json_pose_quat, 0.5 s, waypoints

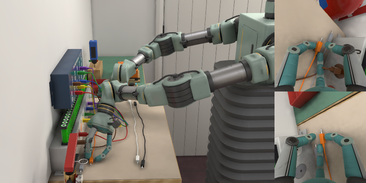R 685 -257 20, 42 -53 -74, -47 58 -67, 27, tips 0 -21 147, 19 11 146, -19 10 147. L 684 230 20, 28 61 -74, 31 67 67, 26, tips 0 22 147, 18 -11 146, -18 -11 146. Base. Camera 549 1194 635, -2 -93 -37, -100 2 0
{"right": {"position": [0.685, -0.257, 0.020], "rotation": [0.117, -0.310, 0.880, -0.340], "gripper": 0.027, "thumb": [0.000, -0.021, 0.147], "index": [0.019, 0.011, 0.146], "middle": [-0.019, 0.010, 0.147]}, "left": {"position": [0.684, 0.230, 0.020], "rotation": [0.077, 0.202, 0.912, 0.349], "gripper": 0.026, "thumb": [0.000, 0.022, 0.147], "index": [0.018, -0.011, 0.146], "middle": [-0.018, -0.011, 0.146]}, "base": [0.000, 0.000, 0.000]}

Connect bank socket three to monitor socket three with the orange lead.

{"right": {"position": [0.674, -0.254, 0.019], "rotation": [0.103, -0.272, 0.893, -0.344], "gripper": 0.026, "thumb": [0.000, -0.022, 0.146], "index": [0.018, 0.010, 0.147], "middle": [-0.019, 0.011, 0.147]}, "left": {"position": [0.684, 0.230, 0.019], "rotation": [0.076, 0.204, 0.912, 0.349], "gripper": 0.029, "thumb": [0.000, 0.021, 0.147], "index": [0.020, -0.013, 0.147], "middle": [-0.019, -0.013, 0.147]}}
